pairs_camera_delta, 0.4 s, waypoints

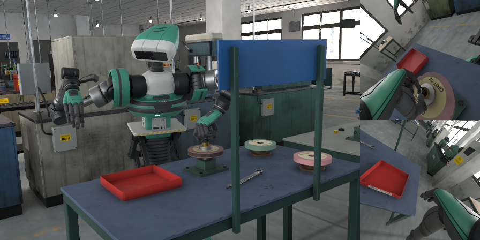R -404 10 1455, 5 98 17, 32 15 -93, 96, tips 15 -12 123, 21 106 124, 4 106 125, -13 107 122, -28 104 102. L 107 90 1504, 5 98 18, 95 -10 30, 6, tips 18 -31 107, 18 -61 108, 7 -44 65, -10 -41 58, -21 -40 52. Base. Camera 475, -4 -98 -17

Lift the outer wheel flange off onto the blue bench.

R: position x=-1 y=+0 z=+0 rotation rx=+0.0 ry=+0.3 rz=+0.8 | L: position x=-1 y=-1 z=+2 rotation rx=-1.8 ry=-35.5 rz=-5.5 grip=-6 thumb thumb_x=+1 thumb_y=-6 thumb_z=-3 index index_x=+1 index_y=+8 index_z=-4 middle middle_x=+0 middle_y=+0 middle_z=-1 ring ring_x=+0 ring_y=+0 ring_z=-1 little little_x=+0 little_y=-2 little_z=-1 | base forward=+0 left=+0 turn_left=+0.0
